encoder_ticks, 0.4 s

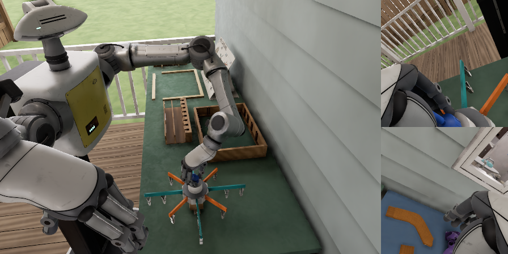R joints 6 97 44 112 99 -99 29, 444 -532 546, 0 0 -100, 100 0 0, 104, tips 9 -10 133, 25 112 135, 7 113 135, -11 113 131. L joints 92 29 -106 82 -34 57 80, 490 -73 151, 0 -1 -100, 79 62 -1, 22, tips 15 -28 134, 25 -65 136, 6 -67 135, -11 -60 131. Torso joints 770. Base. Camera 615 -701 852, -16 79 -59, 98 17 -4
2114,3150,2543,3326,3175,921,2373,104,9,-10,133,25,112,135,7,113,135,-11,113,131,3100,2377,844,2981,1658,2696,2961,22,15,-28,134,25,-65,136,6,-67,135,-11,-60,131,770,0,0,2048

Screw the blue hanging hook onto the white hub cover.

2114,3150,2544,3327,3176,921,2374,104,9,-10,133,25,112,135,7,113,135,-11,113,131,3134,2223,843,2799,1563,3047,2536,7,13,-41,131,24,-57,133,7,-63,134,-11,-60,132,770,0,0,2048
